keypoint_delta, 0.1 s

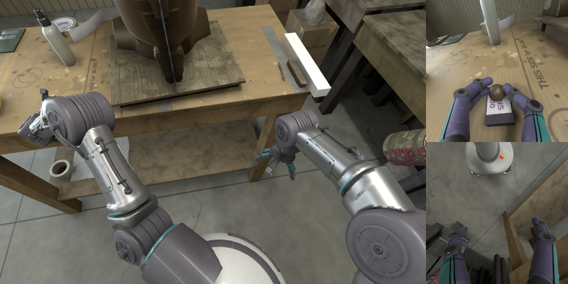R 158 507 238, 0 100 0, -82 0 57, 83, tips 0 -50 96, 8 49 97, -8 49 97. L -459 489 447, -28 37 88, 94 28 18, 14, tips 0 13 96, 8 -11 96, -8 -14 97. Camera 523, 0 85 53, 100 0 0

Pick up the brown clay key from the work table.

R500500500 L499504502487497498513505503t500491497i500505498m500508498
